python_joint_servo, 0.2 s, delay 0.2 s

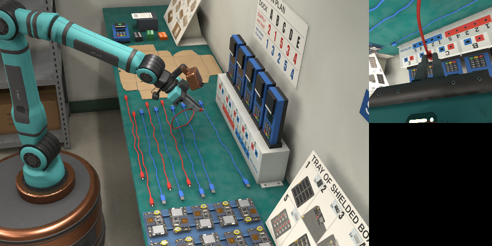R joints 27 -7 114 19 27 -25, 676 -274 174, 72 -20 -66, 26 97 -1, 11. Base. Camera 305 -1656 1098, 19 80 -57, 98 -21 3
arm.servo_j([0.468, -0.128, 1.986, 0.331, 0.470, -0.439])
arm.gripper.move(0.011)
base.move(0.000, 0.000, 0.000)

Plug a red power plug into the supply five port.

arm.servo_j([0.404, 0.012, 1.989, 0.618, 0.386, -0.783])
arm.gripper.move(0.000)
